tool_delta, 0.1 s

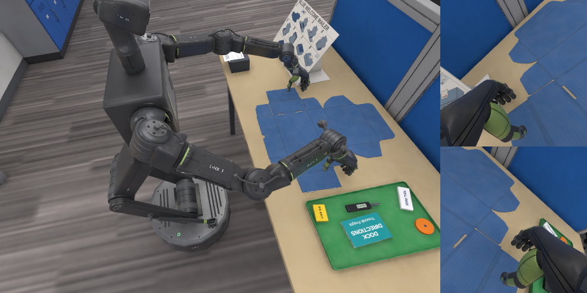R 393 838 481, -12 99 -3, 98 12 14, 60, tips 15 9 125, 21 84 126, 4 85 125, -12 85 122, -27 83 111. L 330 839 950, -13 99 -2, -98 -13 -13, 60, tips 15 -9 125, 21 -84 125, 4 -84 125, -12 -85 122, -27 -87 109. Base. Camera 1664, -6 81 58, 100 7 0

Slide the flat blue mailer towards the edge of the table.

R498502522500500500500t500501500i500500500m500500500r500500500l499504498 L500496521500500500499t500500500i500500500m500500500r500500500 B500500500
